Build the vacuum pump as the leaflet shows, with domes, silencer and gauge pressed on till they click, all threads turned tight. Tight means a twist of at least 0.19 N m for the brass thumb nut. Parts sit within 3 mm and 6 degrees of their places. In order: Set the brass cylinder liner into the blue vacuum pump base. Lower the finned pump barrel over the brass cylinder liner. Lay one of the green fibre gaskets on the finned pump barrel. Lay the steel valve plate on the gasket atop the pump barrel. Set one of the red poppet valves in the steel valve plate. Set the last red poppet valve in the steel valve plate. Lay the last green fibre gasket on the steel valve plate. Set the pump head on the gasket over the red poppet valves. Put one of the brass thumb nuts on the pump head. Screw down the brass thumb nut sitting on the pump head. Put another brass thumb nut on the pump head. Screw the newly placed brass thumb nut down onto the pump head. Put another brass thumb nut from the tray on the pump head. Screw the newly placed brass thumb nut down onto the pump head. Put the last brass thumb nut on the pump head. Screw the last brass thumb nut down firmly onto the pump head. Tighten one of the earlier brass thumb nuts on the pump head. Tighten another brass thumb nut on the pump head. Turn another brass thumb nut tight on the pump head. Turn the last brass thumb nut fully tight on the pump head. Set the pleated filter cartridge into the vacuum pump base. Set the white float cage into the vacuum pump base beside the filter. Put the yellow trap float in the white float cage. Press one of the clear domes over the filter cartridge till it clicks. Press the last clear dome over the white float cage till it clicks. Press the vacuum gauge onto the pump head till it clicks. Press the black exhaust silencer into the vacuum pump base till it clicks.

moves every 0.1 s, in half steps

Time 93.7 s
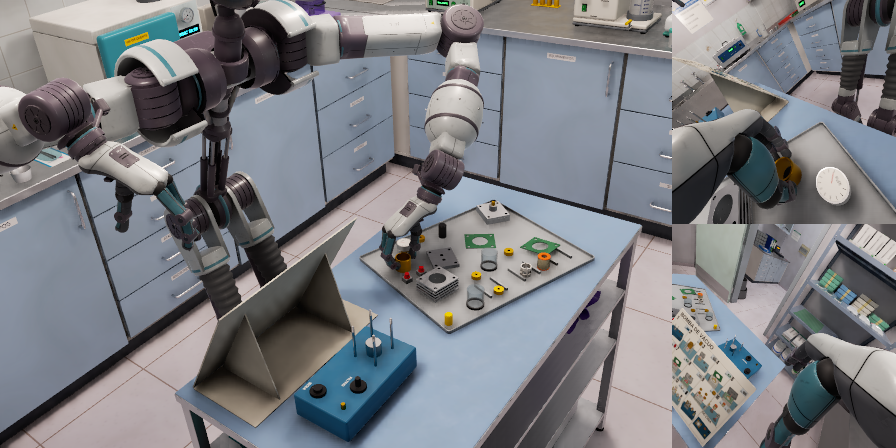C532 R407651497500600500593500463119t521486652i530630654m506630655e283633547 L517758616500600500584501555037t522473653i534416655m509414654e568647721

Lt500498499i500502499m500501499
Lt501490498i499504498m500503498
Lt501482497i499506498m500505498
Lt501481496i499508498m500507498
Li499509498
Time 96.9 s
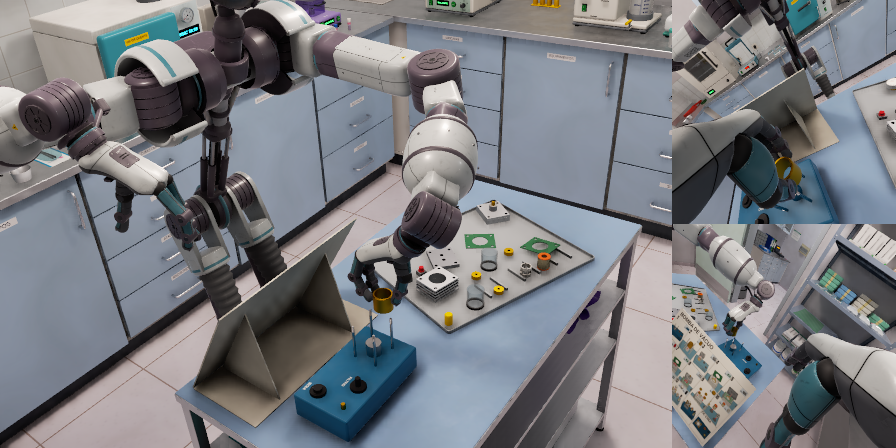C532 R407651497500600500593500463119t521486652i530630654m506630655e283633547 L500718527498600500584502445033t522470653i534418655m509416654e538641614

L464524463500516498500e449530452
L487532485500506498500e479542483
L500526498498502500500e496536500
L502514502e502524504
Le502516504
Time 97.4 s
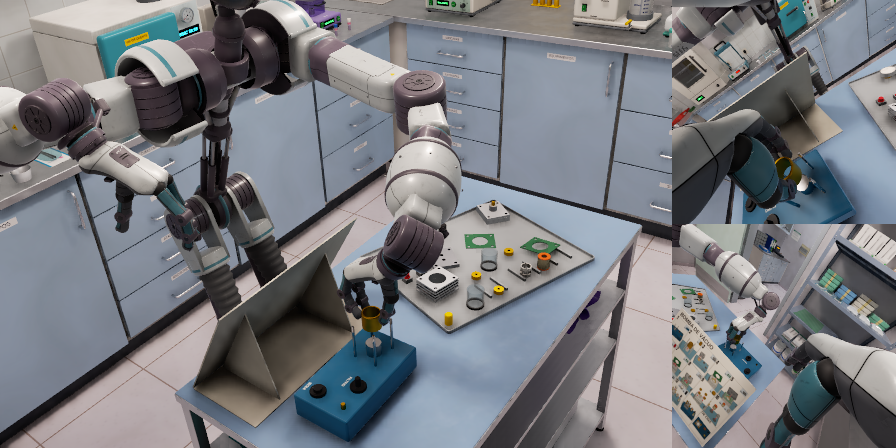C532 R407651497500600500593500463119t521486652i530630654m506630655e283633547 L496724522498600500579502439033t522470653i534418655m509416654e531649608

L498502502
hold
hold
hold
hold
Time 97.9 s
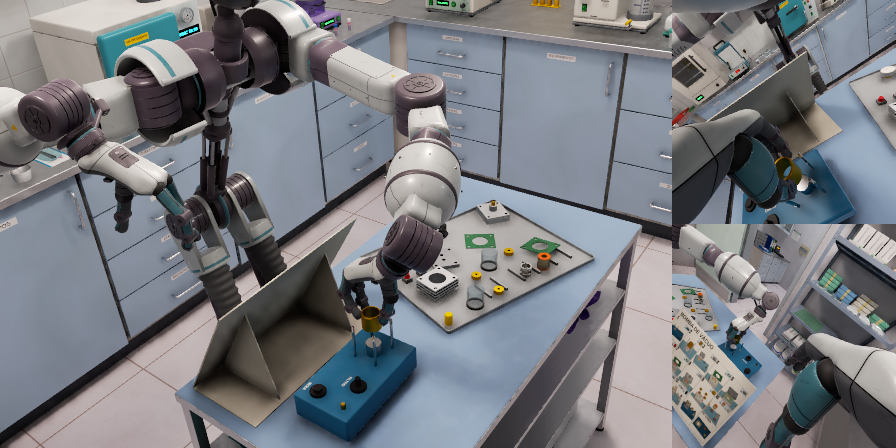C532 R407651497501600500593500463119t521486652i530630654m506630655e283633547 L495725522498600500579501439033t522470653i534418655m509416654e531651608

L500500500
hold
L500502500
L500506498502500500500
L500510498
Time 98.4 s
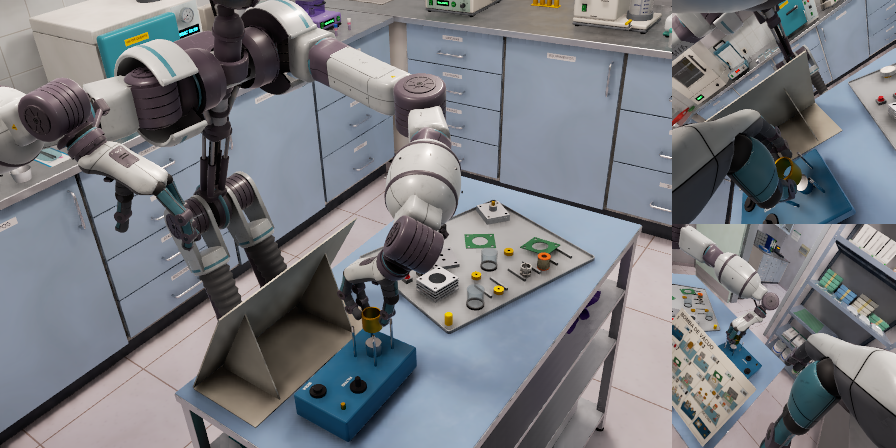C532 R407651497500600500593500463119t521486652i530630654m506630655e283633547 L495725522498600501579502439033t522470653i534418655m509416654e530651608

L498510498
L500510500
L500510500
L500510500
L500510500e500518502
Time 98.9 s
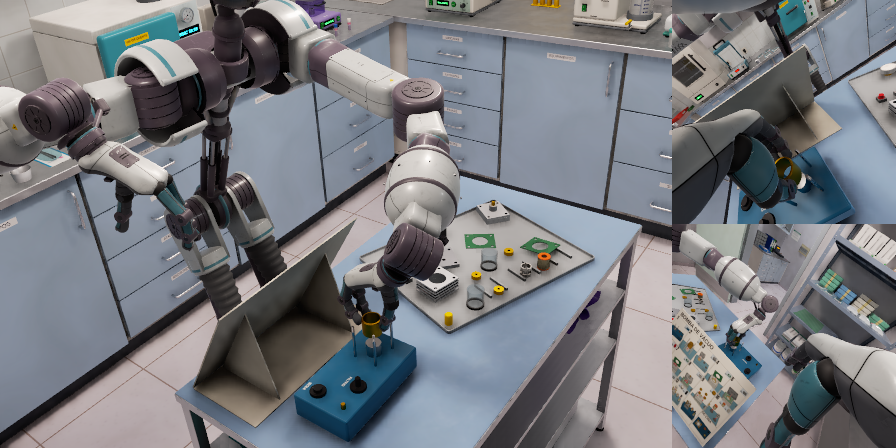C532 R407651497500600500593500463119t521486652i530630654m506630655e283633547 L495728522498600501579502439033t522470653i534418655m509416654e529653608

L500512500e500526504
L500512502e498524504
L500508500500500498500e498516502
L500510500e498510500
L500514502e498510500
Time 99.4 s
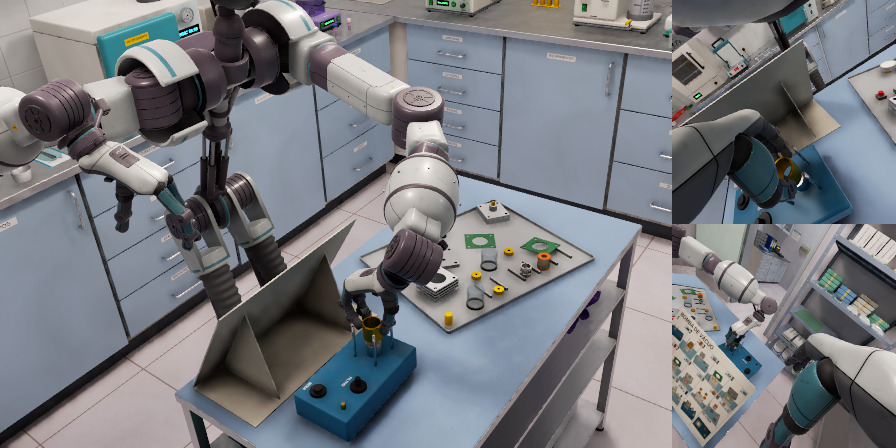C532 R407651497500600500593500463119t521486652i530630654m506630655e283633547 L495732522499600501579502439033t522470653i534418655m509416654e529659608

L502508500e498504500
L500510500e498504500
L498512500e498506498
L500510500e498504500
L502510500
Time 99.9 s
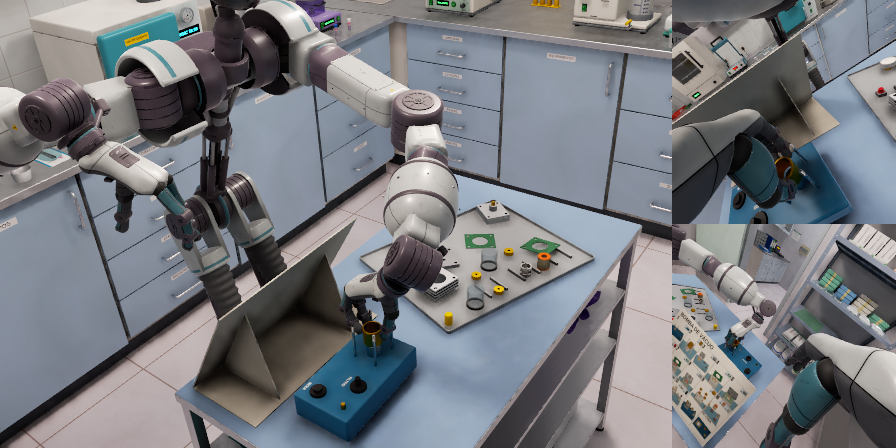C532 R407651497500600500593500463119t521486652i530630654m506630655e283633547 L495735522499600501579501439033t522470653i534418655m509416654e528660608

L500510500t503483497i498510497m500509497
L500512500
L500510500
L500512500
L500512500
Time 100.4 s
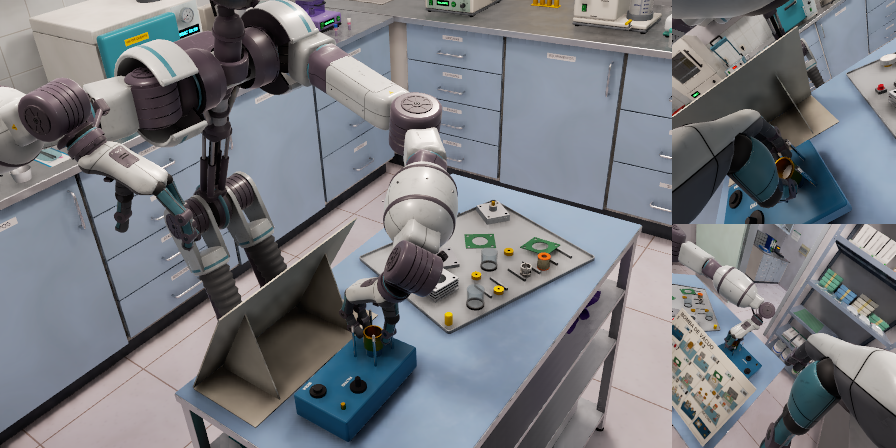C532 R407651497500600500593500463119t521486652i530630654m506630655e283633547 L495738522499600501579502439033t523471653i534418655m509417654e527662608

L500512500
L500510500
L502510500
L502510500
L500510500t500482496m499507498
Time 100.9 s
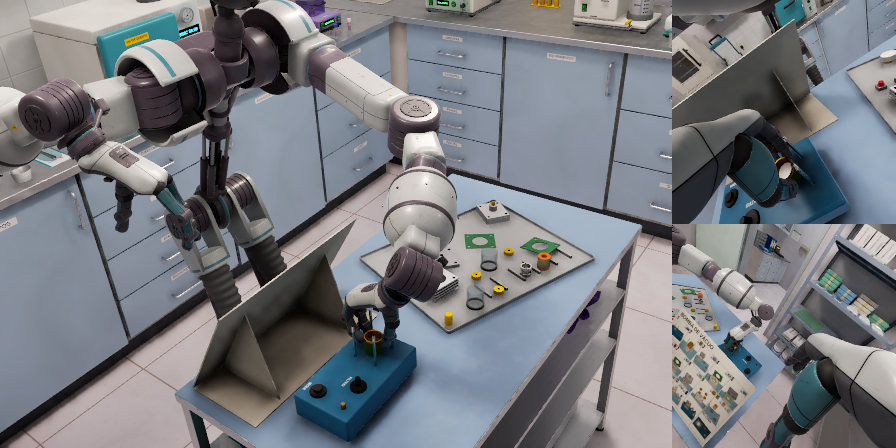C532 R407651497500600500593500463119t521486652i530630654m506630655e283633547 L495741522499600501579502439033t523471653i534418655m509417654e526664608

L500512500
L502512500
L500508500
L500504500
hold
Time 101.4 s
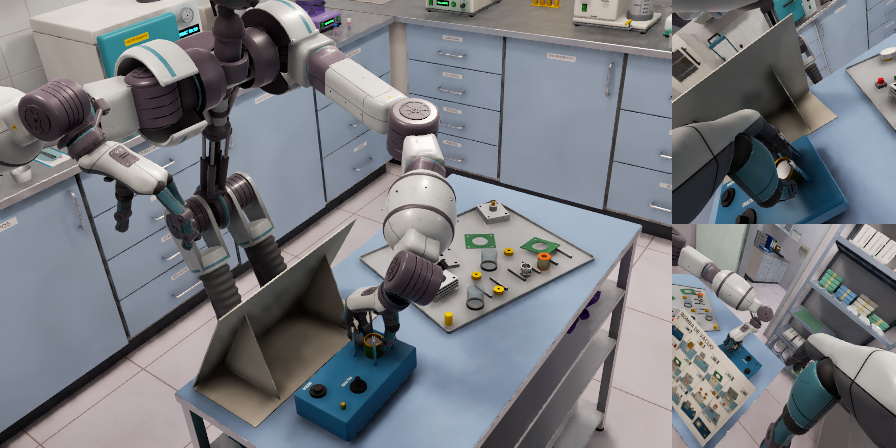C532 R407651497501600500593500463119t521486652i530630654m506630655e283633547 L495743522499600501579501439033t522471653i534418655m508417654e526665608

hold
L500500500
hold
hold
hold
L500500500
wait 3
L500502500t501488497i499507498m500506498
L502504500t500496499i500502499m500502499
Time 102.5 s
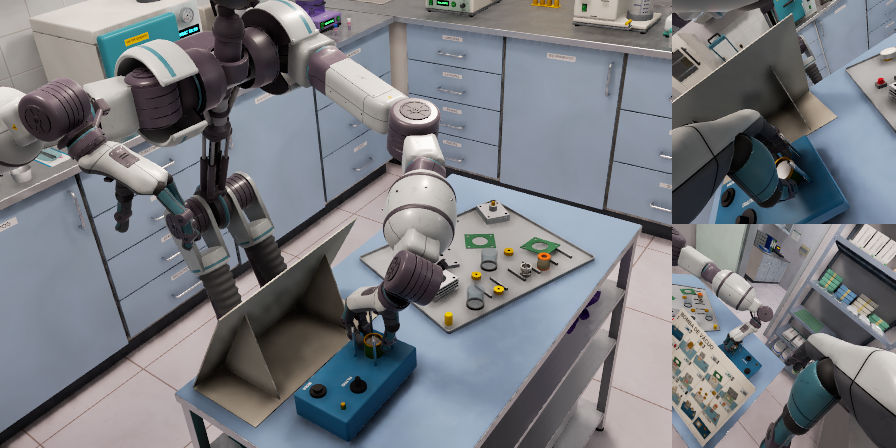C532 R407651497500600500593500463119t521486652i530630654m506630655e283633547 L495743522499600501579501439033t522471653i534418655m508417654e526665608

Lt500501500i500499500m500499500
hold
Lt500501500i500499500m500499500
L500498500t500501500i500499500m500499500
L500476500t500503500i500497500m500497500
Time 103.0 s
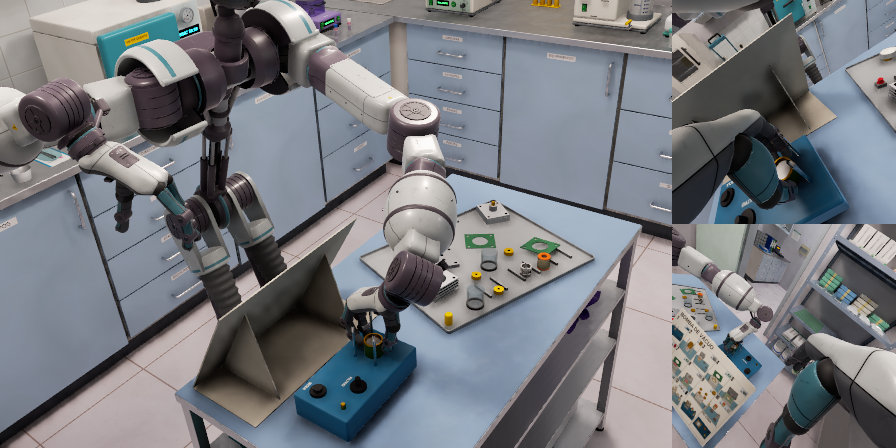C532 R407651497500600500593500463119t521486652i530630654m506630655e283633547 L495743522499600501579502439038t522473653i534415655m508414655e526665608

L500450500t500507500i500492500m500492500
L500422500t500508500i500489500m500490500e516460503
L500406502500498500500t500510500i500488500m500489500e522450505
L507414509500488500500t500510500i500489500m501490500e535456520
L511438521502476502500t500511500i500489500m501490500e546476537
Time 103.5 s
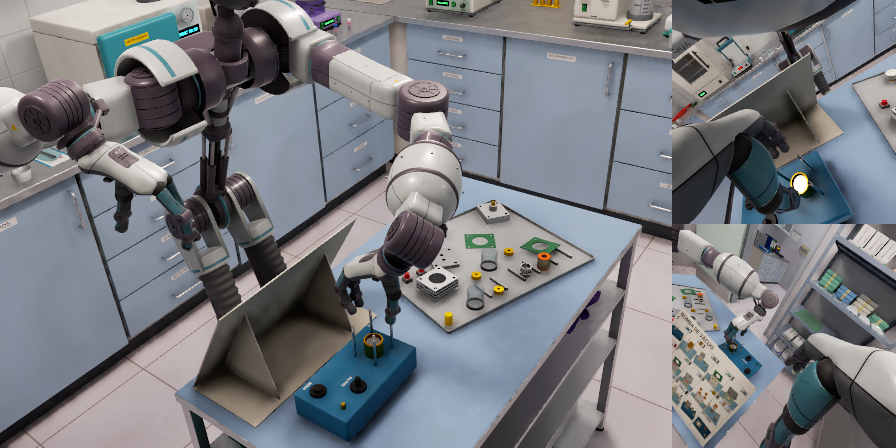C532 R407651497501600500593500463119t521486652i530630654m506630655e283633547 L496722523500600501583501444066t521486653i534400655m509399655e532655610

L518468527502468502500t500508500i500491500m500491500e553492552
L520492531500464500500e554502560
L520508533500462500500e552510564
L520504531500462502500e550508566
L520504531500462502500
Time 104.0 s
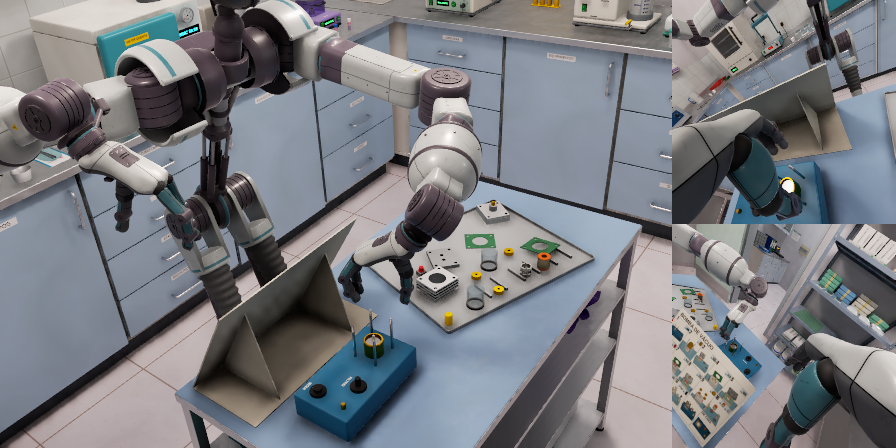C532 R407651497501600500593500463119t521486652i530630654m506630655e283633548 L501720531500600501596501471079t521492653i534393655m509392655e546655626

L520506531500462500500
L520504531500462500500
L520504531500462502500e539502569
L518508533500462502500e537500569
L520508533500462500500e535500569
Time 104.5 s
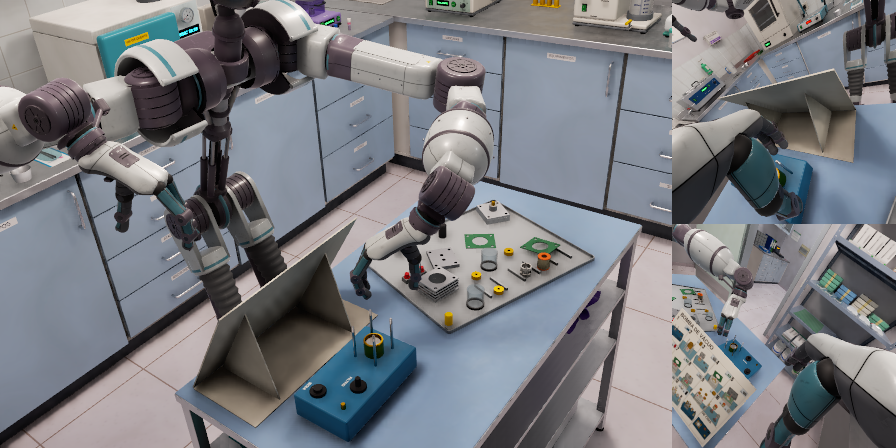C532 R407651497501600500593500463119t521486652i530630654m506630655e283633548 L506722540500600501599500511079t521492653i534392655m509392655e557655644

L520510531500462500500e531502568
L520510531500462502500e527500568
L520514531500464502500e525498568
L520518533500464500500
L518520531500462500500
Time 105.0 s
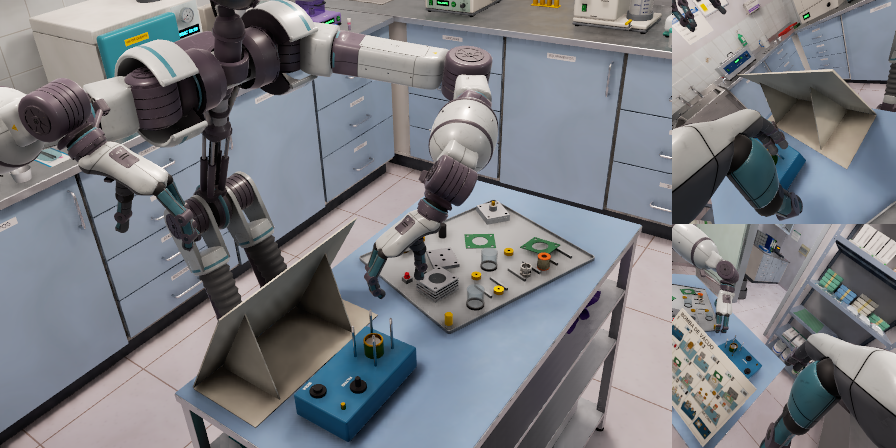C532 R407651497501600500593500463119t521486652i530630654m506630655e283633547 L511725549499600501589500545079t521492653i534392655m509392655e564655662

L518516529498462500500
L518518533498462500500
L520518533500462500500e514486559
L520518531500464500500
L520518531500464500500
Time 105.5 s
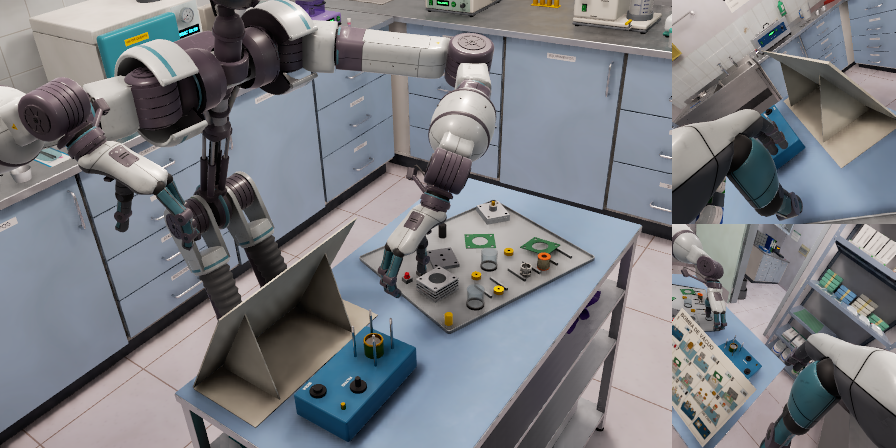C532 R407651497501600500593500463119t521486652i530630654m506630655e283633548 L517730557499600501568500573079t521492653i534392655m509392655e568653678

L518520531500462500500
L520518531498462498500
L520518531500462498500
L520518531500462500500
L518518531500462500500e503498544
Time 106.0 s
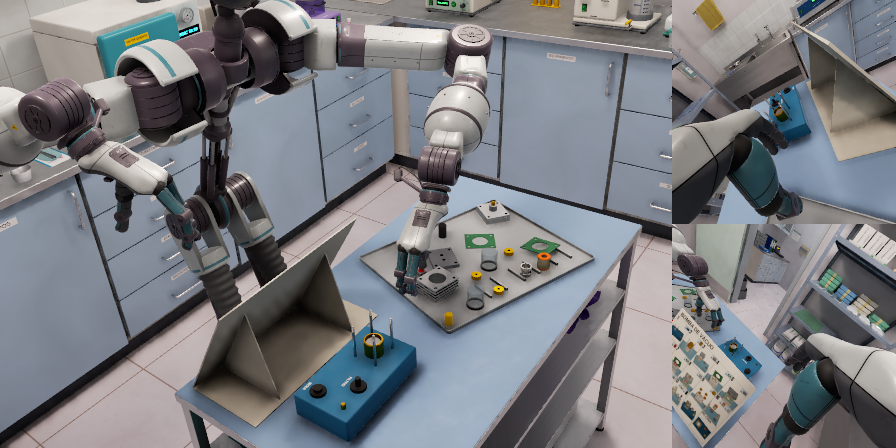C532 R407651497501600500593500463119t521486652i530630654m506630655e283633548 L522735566500600501537499593079t521492653i534392655m509392655e570651692

L518520533500462500500
L518518531500464498500
L518520531500464498500
L520518531500462500500
L520518531500462500500
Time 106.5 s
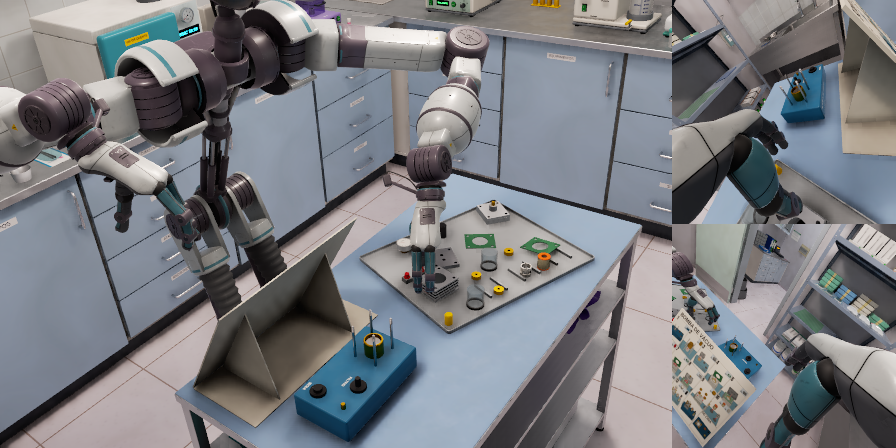C532 R407651497501600500593500463119t521486652i530630654m506630655e283633547 L527740574499600501503499600079t521492653i534392655m509392655e569656703

L520518531500462498500
L518520531500462498500
L518520531498462498500
L518520531498462498500e492524528
L518520531500462500500
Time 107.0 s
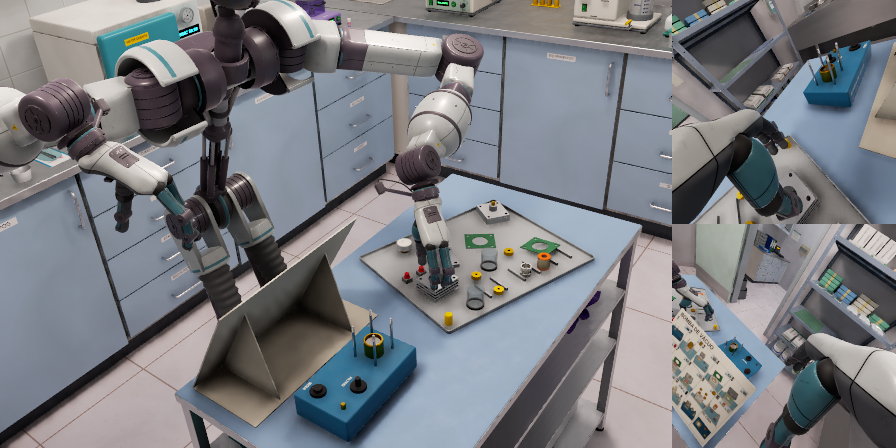C532 R407651497501600500593500463119t521486652i530630654m506630655e283633547 L532745583500600500467500595079t521492653i534392655m509392655e567664713

L518518531502464500500
L518518531502464498500
L518516527500466498500
L513514521500474498500
L507510515500482498500
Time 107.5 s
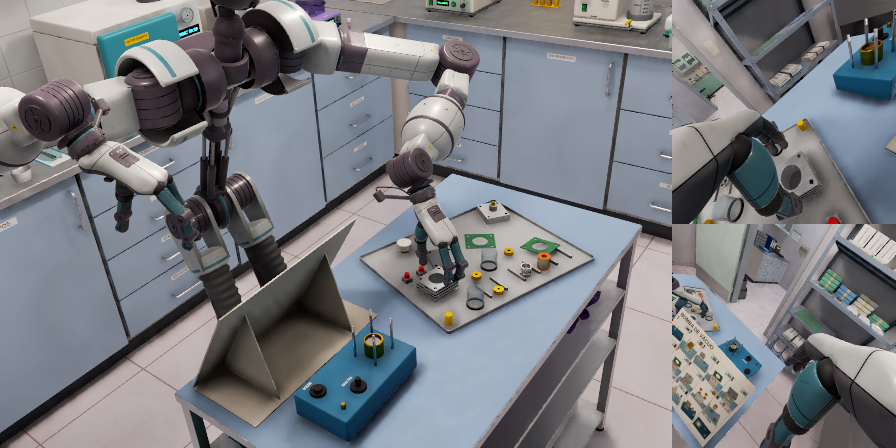C532 R407651497501600500593500463119t521486652i530630654m506630655e283633547 L537749590500600500441500581079t521492653i534392655m509392655e565670717

L503506508
hold
hold
hold
L500514498
L498528498500500502500e499506492
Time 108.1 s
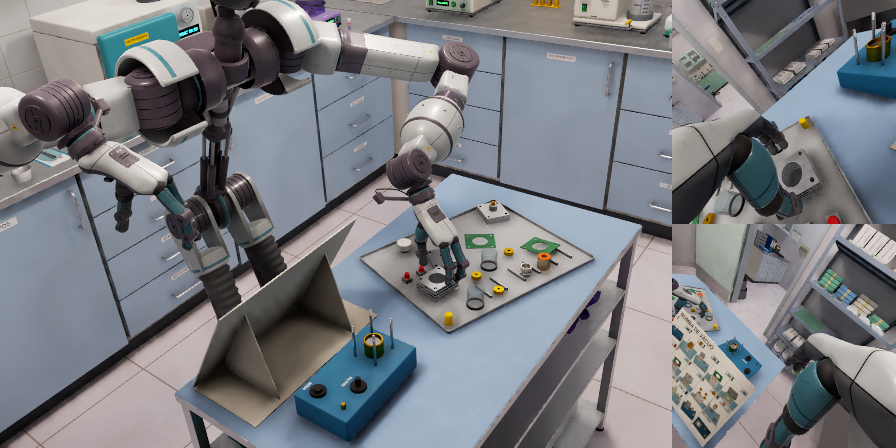C532 R407651497501600500593500463119t521486652i530630654m506630655e283633547 L537751590501600500440501580079t521492653i534392655m509392655e564671717

L498532498
L500524498
L500522500
L500518500
hold
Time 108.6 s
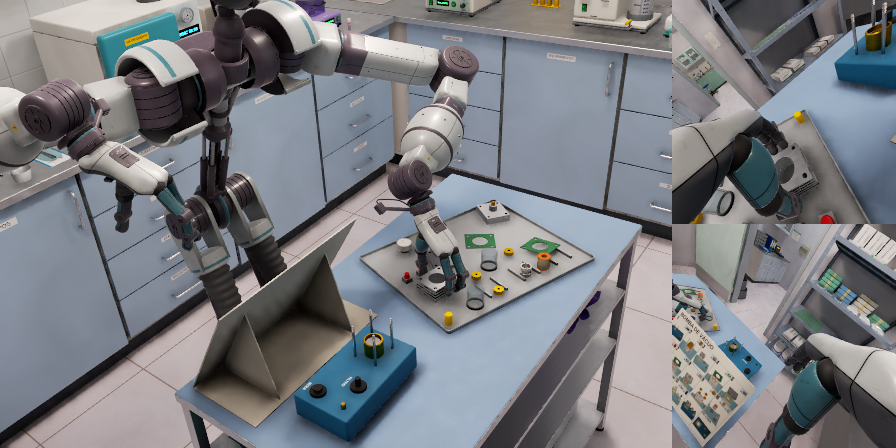C532 R407651497500600500593500463119t521486652i530630654m506630655e283633547 L537758590500600500440500580079t521492653i534392655m509392655e564674716

L500504500
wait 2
Lt500498500i500501500m500502500
Lt500494500i500505500m500505500
hold
L500500500500498500500i500505500m500505500
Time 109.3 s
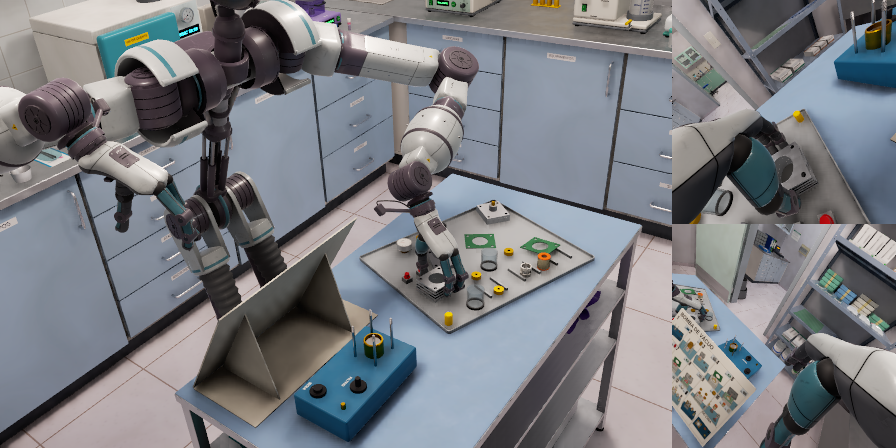C532 R407651497500600500593500463119t521486652i530630654m506630655e283633547 L537758590500600500439500580070t522487653i534397655m509396655e564674716

Lt500496500i500505500m500505500
L500500500500500500500i500505500m500505500
Lt500501500i500505500m500505500
Lt500496500i499502500m500502500
Lt501483498i499507499m500507498
Lt502471496i499511498m500511497
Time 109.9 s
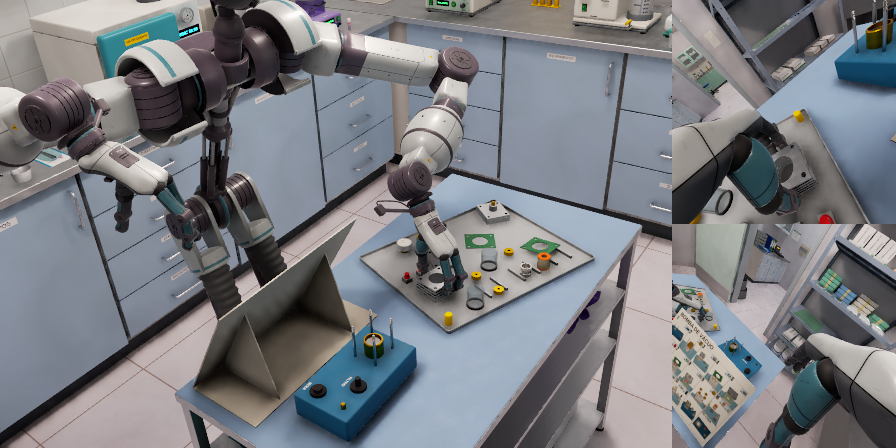C532 R407651497500600500593500463119t521486652i530630654m506630655e283633547 L537758590500600500439500579063t522485653i534401655m509401654e564674716

Lt502469495i499513498m500513497
Lt502468495i499516498m500515497
L500494500
L500474500m500516496
L498450498500502500500
L495432490500510500500e510462499
